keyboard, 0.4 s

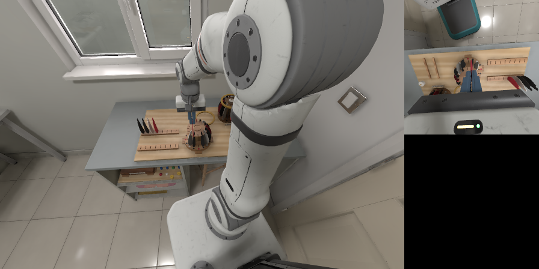R -44 462 442, 0 100 -3, -100 0 -9, 2. Base. Head -20 52. Camera 760, 0 78 62, 100 0 0

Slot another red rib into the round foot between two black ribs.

> d17 f74 w6 i1 x2
